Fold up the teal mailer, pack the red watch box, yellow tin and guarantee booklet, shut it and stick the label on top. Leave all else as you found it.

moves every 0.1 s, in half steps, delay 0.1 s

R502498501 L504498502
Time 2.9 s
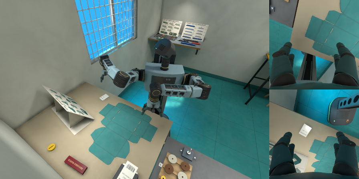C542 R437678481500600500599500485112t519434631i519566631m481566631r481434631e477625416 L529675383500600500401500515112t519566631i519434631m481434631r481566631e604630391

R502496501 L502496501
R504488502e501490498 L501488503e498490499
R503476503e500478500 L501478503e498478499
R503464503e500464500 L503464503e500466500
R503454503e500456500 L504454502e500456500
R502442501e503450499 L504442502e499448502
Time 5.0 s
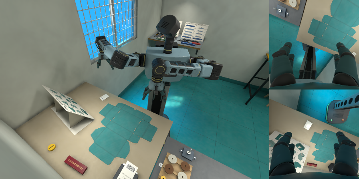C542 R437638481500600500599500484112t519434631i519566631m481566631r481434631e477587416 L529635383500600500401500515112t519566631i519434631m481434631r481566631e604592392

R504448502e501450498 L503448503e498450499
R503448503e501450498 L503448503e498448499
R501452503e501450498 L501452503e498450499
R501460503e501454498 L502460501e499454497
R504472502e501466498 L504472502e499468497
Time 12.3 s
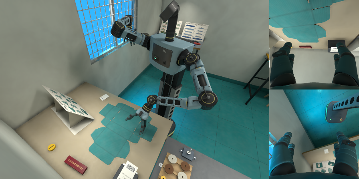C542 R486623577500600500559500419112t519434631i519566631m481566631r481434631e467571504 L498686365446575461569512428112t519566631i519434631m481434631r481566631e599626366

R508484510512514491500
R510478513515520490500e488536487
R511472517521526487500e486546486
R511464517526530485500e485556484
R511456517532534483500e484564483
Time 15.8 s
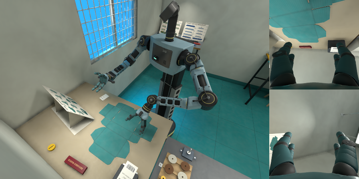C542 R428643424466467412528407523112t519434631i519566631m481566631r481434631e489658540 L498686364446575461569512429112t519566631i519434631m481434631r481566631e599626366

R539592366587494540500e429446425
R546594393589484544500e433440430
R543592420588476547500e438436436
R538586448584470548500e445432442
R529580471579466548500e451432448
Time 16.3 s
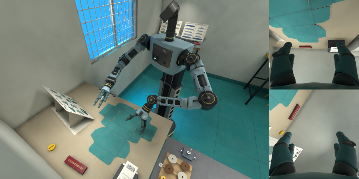C542 R437665397475518405557423470112t519434631i519566631m481566631r481434631e475648524 L498686365446575461569512429112t519566631i519434631m481434631r481566631e600626366

R522570491572464545500e458432454
R514560507566464541500e464436458
R505548517557466535500e471442464
R497540525551468531500e477448470
R493530526543472526500e483456474
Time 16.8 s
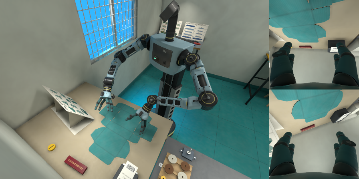C542 R440681397486558420585466460112t519434631i519566631m481566631r481434631e466635515 L498686365446575461569512428112t519566631i519434631m481434631r481566631e600626366

R491522527536476520500e487462479
R493514525527482515500e491470482
R495508519522486511500
R497504514514492507500
hold
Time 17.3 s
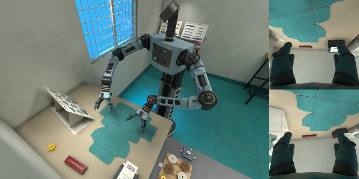C542 R438686402488574434594486469112t519434631i519566631m481566631r481434631e463627511 L498686364446575461569512428112t519566631i519434631m481434631r481566631e600626366

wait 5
R503498503
hold
hold
hold
R503514503t500502501i500498501m500498501r500502501 L501516502t500498501i500502501m500502501r500498501
R503530501t500507502i500489503m500489503r500511503 L499532503t500493502i500511503m500511503r500489503
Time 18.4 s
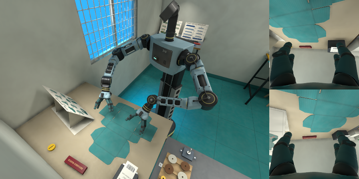C542 R438686402488575435594488469112t519434631i519566631m481566631r481434631e463626511 L498686364446575461569512428112t519566631i519434631m481434631r481566631e600626366

R504542500t500505500i500495500m500495500r500505500 L499542503t500495500i500505500m500505500r500495500
R504544500500498500500 L499544503
R503546501t500501498i500500498m500500498r500500498 L499544503t500498498i500500498m500500498r500500498
R503544501t500503499i500498499m500498499r500502499 L501546504t500497499i500502499m500502499r500498499
R503544501t500504500i500496500m500496500r500504500 L500546504t500496500i500504500m500504500r500496500
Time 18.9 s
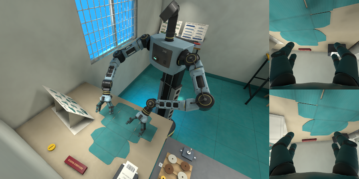C542 R439696402489575435595488470103t519440631i519560631m481560631r481440631e465630508 L498696365446575461569512429103t519559631i519440631m481440631r481560631e598630367

R503544501t500506500i500496500m500496500r500504500 L501546504t500496501i500505501m500505501r500495501
R501544504t500505500i500496500m500496500r500504500 L503544501500498500500t500487502i500519502m500519502r500481502
R500546504t500505500i500496500m500496500r500504500 L504544500t500496500i500504500m500504500r500496500
R500546504t500504500i500496500m500496500r500504500 L505544502t500498499i500501499m500501499r500499499
R500544506i500496500m500496500r500504500 L503542503t500500499i500500499m500500499r500499499
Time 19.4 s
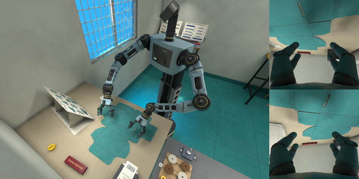C542 R438706402489575435595488470090t519448631i519554631m481554631r481446631e469635505 L498706364447575461569512429082t519550632i519451633m481451633r481549632e596634370

R500528504t500505501i500494501m500494501r500507501 L505530502t500492500i500513500m500513500r500487500
R501512504t500501500i500498500m500498500r500502500 Lt500498500i500502500m500502500r500498500
Rt500499500 Lt500502500i500497499m500497499r500504499
Li500493499m500493499
hold
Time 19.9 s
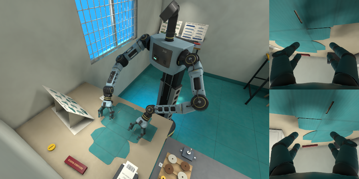C542 R438711402489575435595488470083t519451631i519550632m481550632r481450632e472637503 L499711365447575461569512429080t519549631i519453632m481453632r481547632e595637371

hold
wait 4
E507500
E529502
E560503
E594505
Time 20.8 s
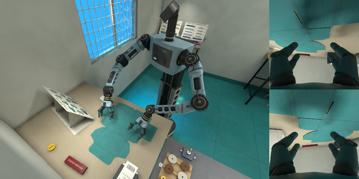C542 R438711402489575435595488470084t519450631i519550631m481550631r481450631e472637503 L499711365447575461569512429084t519550631i519450631m481450631r481550631e595637371

E621507
E637508
E640508
E629507
L501498502 E605506
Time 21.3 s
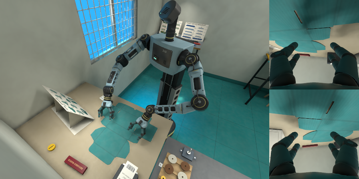C542 R438711402489575435595488470084t519450631i519550631m481550631r481450631e472637503 L499711365447575461569512429084t519550631i519450631m481450631r481550631e595637371

E572504
hold
hold
hold
hold
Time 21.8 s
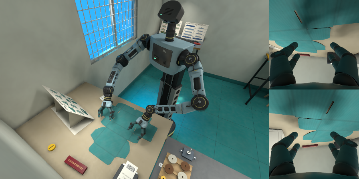C542 R438711402489575435595488470084t519450631i519550631m481550631r481450631e471637503 L499711365447575461569512429084t519550631i519450631m481450631r481550631e596637371

hold
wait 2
R502518507 L505518504
R504538511 L508536506
R507550513 L513548510
R510548516 L511544512
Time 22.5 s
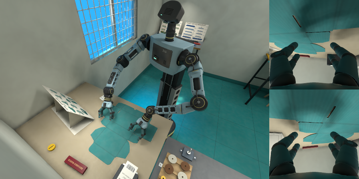C542 R438715403489575435595488470084t519450631i519550631m481550631r481450631e473639502 L499715365447575461569512429084t519550631i519450631m481450631r481550631e595638372

R515532520 L511532519
R521516525e490502523 L510518526
R527508537 L515508535e500506503
R531506548501502498500 L521506545500502500500
R539506564 L529504556
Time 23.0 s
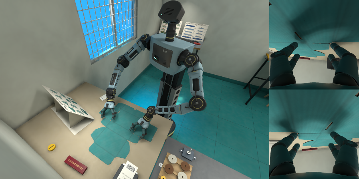C542 R442720408488575435595489470085t517449631i519550631m481550631r481450631e473641504 L502720370447575460569512429084t517551631i519450631m481450631r481550631e595641374

R547506579501504496500t502502500 L538504568t502499500
R554504589499504494500 L543502578503502500500
R556504590499504494500 L546502583
R554504589499504494500t503502501 L546504583502504501500
R554504586 L545504582t502498500
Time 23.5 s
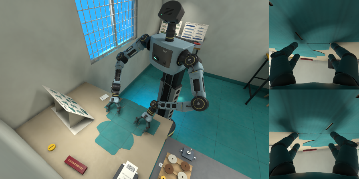C542 R451720424486575435594490468084t517450631i519550631m481550631r481450631e470642524 L511720385446575461568511427085t518551631i519450631m481450631r481550631e600643375

R551506584498504496500 L545504579
R547506579t503502500 L541504576504502501500
R540506568 L535504566e510510510
R533506555501502496500 L529504554
R523506536t502501500 L518504535
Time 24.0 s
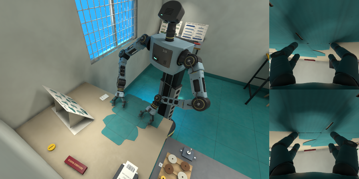C542 R461720440485574435594490466083t519450631i519550631m481550631r481450631e474643543 L519720400446575462566511426085t518551631i519450631m481450631r481550631e604646379

hold
hold
L502504504503500502500t502497501
hold
hold
R496490502 L501490496
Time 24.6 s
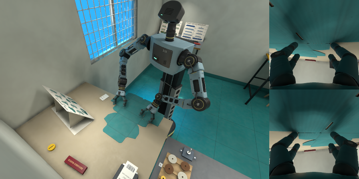C542 R463720443485575435594490466084t519450631i519550631m481550631r481450631e475643546 L521720403445575462566511425085t518551631i519450631m481450631r481550631e604647380

R491470498 L499472489
R499438502498504499500 L497444490504500501500
R517420514499506504500t499499500 L496424502507498495500t499501500
R554432541501510511500t498499500 L483424528518492481500
R585454563501514518500 L468436554531488464500
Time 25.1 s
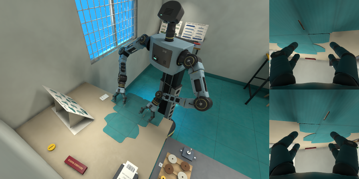C542 R463710445483575436593490464083t520451631i519550631m481550631r481450631e474640550 L520711402447577465567512426083t520549632i519450631m481450631r481550631e606644377

R603484577500518523500 L455460576543484452500
R607504580497518523500 L449480587548484443500e375530528
R609518584497518520500 L446502590547482441500e367532545
R612526584498516519500 L450518585546482442500
R613530582499514514500 L465546564534486458500
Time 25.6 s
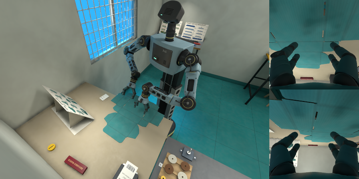C542 R485709462464571440588504453084t519450631i519550631m481550631r481450631e485642563 L511706419484598488579505439083t519549632i519450631m481450631r481550631e585648381

R613534582497512510500 L482568539520492475500
R613542580495508506500 L495580516
R608552576491506505500e557514522 L502578504
R603568569485504506500e557522509 L503564500
R597582562478504508500e562532496 L501548498
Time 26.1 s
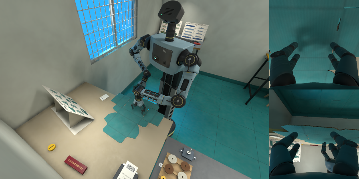C542 R509718479454566440584509446084t519450631i519550631m481550631r481450631e499646571 L508721426501600500582499443083t519549632i519450631m481450631r481550631e573653390

R586598546466502511500e571550475 L500528500
R574602526459500513500e574564449
R538580484463498511500
R500546449474498507500
R471514434488500503500
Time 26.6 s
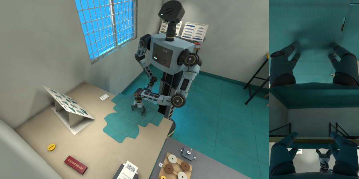C542 R524737484448544426582502443084t519450631i519550631m481550631r481450631e514657563 L507724426500600500582500443084t519550631i519451631m481451631r481550631e573654392

R462492439
R466474453501500498500 Li500498500m500498500
R475460467502500497500 Lt499499500
R485448480508500493500
R490440487512500492500
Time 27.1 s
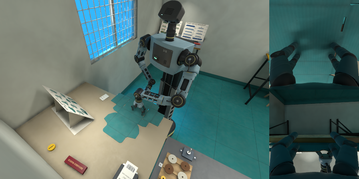C542 R518733473448542425582500443084t519450631i519550631m481550631r481450631e513660559 L507724427500600500582500443084t519550631i519451631m481451631r481550631e573654392

R490438484516500490500
R483438476517500488500 Lm500498500
R479442468520500488500
R473448460521500486500 Li500497500
R468456454524500483500 Lm500498500
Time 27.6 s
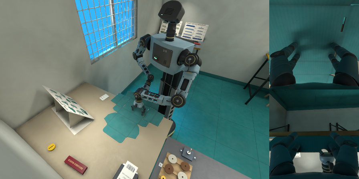C542 R515721469453556432582500443084t519450631i519550631m481550631r481450631e508655565 L507724427500600500583500444084t519550631i519451631m481450631r481550631e573654392

R464466449525500482500
R462478445528500481500m500499499r500500499 Lm500498500
R462490445530500478500 Lr500500501
R468494457531500476500
R474488474531500476500m500499500
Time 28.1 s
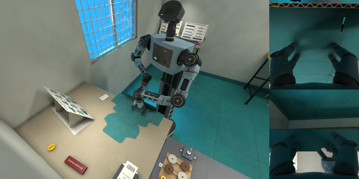C542 R508716459462575446582500443084t519450631i519550631m481551630r481450631e503656560 L508724427500600500583500444084t518550631i519450631m481450631r481550631e573654392

R481470498534500476500
R485454516537500476500m500499501r500500501 Lm500498500
R483440525544500471500
R480440522546500471500 Lt500499501
R484456513534500476500
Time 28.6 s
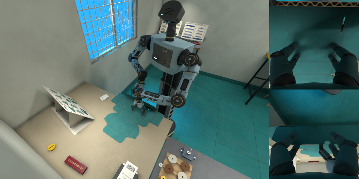C542 R504708461479593469582500443084t519450631i519550631m481550631r481450631e496657552 L507724427500600499583499444084t518550631i519450631m481450631r481550631e573654392

hold
Rm500501500
R500498500503500500500
R500500500
R500500500
